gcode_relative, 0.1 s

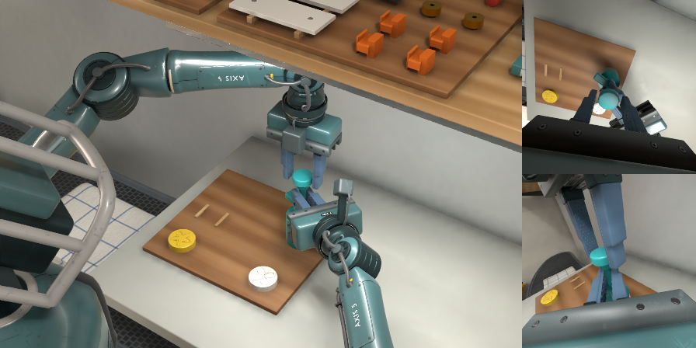R 568 82 114, 29 94 -17, 95 -30 1, 11. L 568 82 157, 0 0 -100, 39 -92 0, 43. Base. Camera -102 -718 1007, 46 63 -63, 80 -60 -1

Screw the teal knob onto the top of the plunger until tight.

T1 G91 G1 X0.0 Y0.0 Z0.0 A0.0 B0.0 C0.0 S0.0
T2 G91 G1 X-0.1 Y0.4 Z0.2 A-0.1 B0.0 C12.9 S43.0
